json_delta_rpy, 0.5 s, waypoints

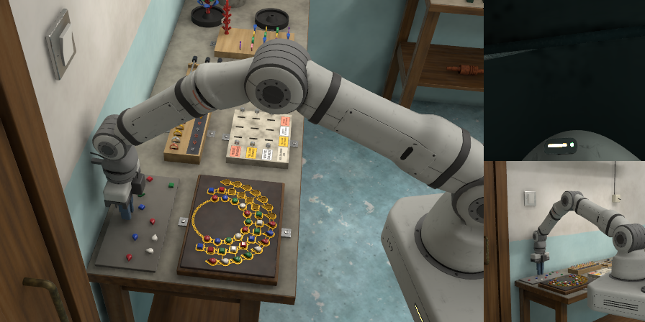R 690 -265 29, 1 0 -100, -29 -96 0, 11. Base. Camera 597 565 995, -14 -70 -70, -99 16 3

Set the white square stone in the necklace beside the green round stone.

{"arm": {"position": {"x": -72.1, "y": -4.9, "z": 29.2}, "rotation": {"roll": 0.0, "pitch": 0.0, "yaw": 0.5}, "grip": 0.00}, "base": {"forward": 0.1, "left": 0.0, "turn_left": 0.0}}
